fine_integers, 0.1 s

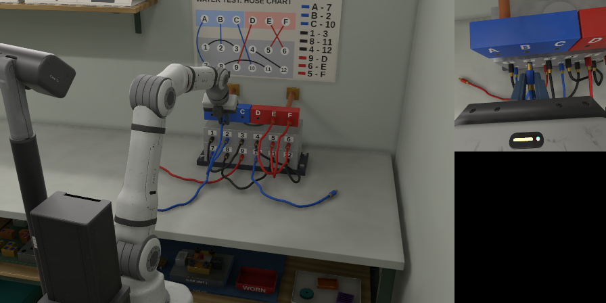R 691 -20 1067, 52 6 -85, 11 -99 0, 15. Base. Camera -847 -580 1739, 85 30 -44, 33 -94 -1
69149,-1992,106674,-29901,-1555,-8361,1514,0,0,0

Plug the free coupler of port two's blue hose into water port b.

69706,-1876,106458,-29905,-1598,-8432,0,2,0,0
